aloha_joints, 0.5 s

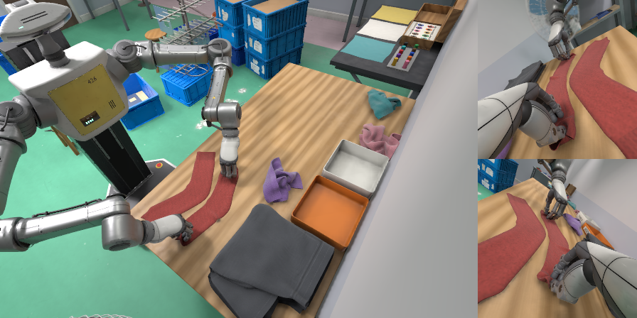R joints 66 56 -67 98 93 -47 -17, 687 -151 815, 2 5 -100, 39 92 5, 0, tips 18 46 131, 24 61 133, 6 63 133, -11 63 132. L joints 66 60 -71 109 77 -41 7, 663 149 817, 3 -5 -100, -54 84 -6, 15, tips 16 -37 134, 25 -68 135, 6 -67 135, -12 -66 131. Torso joints 603. Base. Camera 1083 -253 1601, -42 47 -78, 80 60 -7
[1.144, 1.054, -1.248, 1.896, 1.349, -0.722, 0.115, 0.14, 0.016, -0.037, 0.134, 0.025, -0.068, 0.135, 0.006, -0.067, 0.135, -0.012, -0.066, 0.131, 1.152, 0.982, -1.168, 1.718, 1.629, -0.812, -0.295, 0.00, 0.018, 0.046, 0.131, 0.024, 0.061, 0.133, 0.006, 0.063, 0.133, -0.011, 0.063, 0.132, 0.603, 0.000, 0.000, 0.000]

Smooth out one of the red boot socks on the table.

[1.135, 1.046, -1.245, 1.889, 1.339, -0.703, 0.114, 0.00, 0.020, -0.070, 0.119, 0.023, -0.050, 0.128, 0.006, -0.056, 0.131, -0.012, -0.063, 0.131, 1.149, 0.973, -1.165, 1.713, 1.626, -0.802, -0.297, 0.00, 0.020, 0.069, 0.119, 0.022, 0.047, 0.127, 0.006, 0.055, 0.131, -0.011, 0.060, 0.132, 0.603, 0.000, 0.000, 0.000]
